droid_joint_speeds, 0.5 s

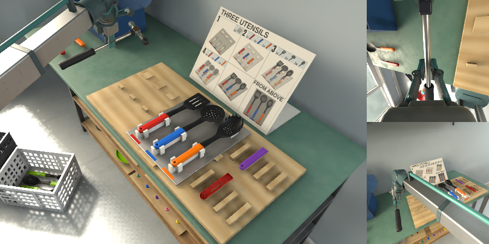R joints -21 98 203 197 18 -83 22, 875 393 154, 13 38 -92, 1 -92 -38, 13. Torso joints 556. Base. Camera 433 -600 776, 44 54 -71, 77 -63 0

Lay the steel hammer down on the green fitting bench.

[-0.19, -0.14, 0.100, 0.100, -0.45, -0.26, 0.06, 1.00, 0.000, 0.000, 0.000, 0.000]
